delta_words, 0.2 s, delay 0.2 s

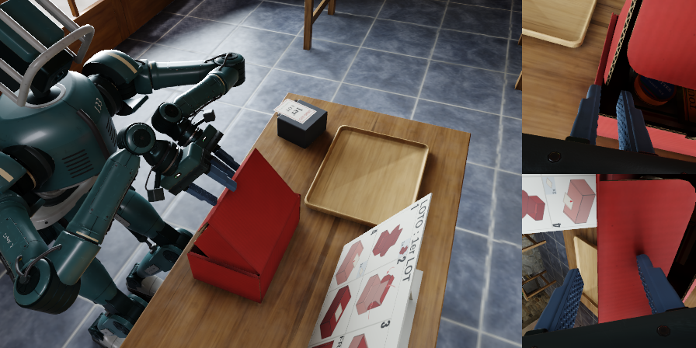R -109 692 626, 71 70 -4, -70 71 2, 55. L -97 784 782, 75 58 -31, -36 -2 -93, 18. Base. Camera 925, -3 71 70, 100 4 0

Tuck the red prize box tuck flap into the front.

R left 7 down 19 away 2 tipaway 0 open 1 L left 11 away 29 tipaway 2 tipleft 5 B500500500
